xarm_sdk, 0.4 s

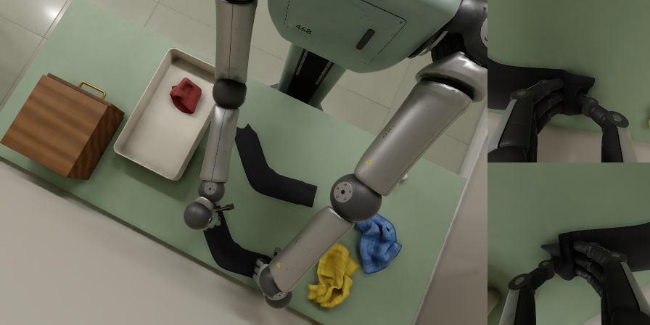R 604 -96 799, 1 1 -100, 69 72 1, 21, tips 0 -21 144, 23 17 146, 0 17 146, -23 18 146. L 684 180 799, 1 -1 -100, -19 98 -2, 19, tips 0 20 144, 23 -18 146, 0 -16 147, -23 -16 147. Base. Camera 508 -5 1783, -12 -6 -99, -46 89 0
right.set_servo_cartesian([604.1, -95.7, 798.6, 179.3, -0.3, 136.3])
right.set_gripper_position(138)
right.move_thumb(0.0, -21.1, 144.4)
right.move_index(23.0, 17.0, 146.2)
right.move_middle(0.0, 17.2, 146.0)
right.move_ring(-23.0, 17.7, 146.1)
left.set_servo_cartesian([684.4, 179.9, 799.3, -179.1, 0.6, -169.2])
left.set_gripper_position(129)
left.move_thumb(0.0, 20.4, 144.5)
left.move_index(23.0, -17.5, 146.3)
left.move_middle(0.0, -16.4, 146.6)
left.move_ring(-23.0, -16.4, 146.7)
base.move(0.0, 0.0, 0.0)

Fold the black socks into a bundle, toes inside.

right.set_servo_cartesian([608.3, -91.7, 796.6, 179.4, -0.3, 136.3])
right.set_gripper_position(62)
right.move_thumb(0.0, -14.9, 145.4)
right.move_index(23.0, 10.2, 147.1)
right.move_middle(0.0, 10.9, 147.0)
right.move_ring(-23.0, 11.4, 147.0)
left.set_servo_cartesian([685.3, 173.1, 797.4, -179.0, 0.5, -169.2])
left.set_gripper_position(40)
left.move_thumb(0.0, 14.3, 144.9)
left.move_index(23.0, -10.9, 146.7)
left.move_middle(0.0, -8.5, 146.6)
left.move_ring(-23.0, -8.5, 146.7)
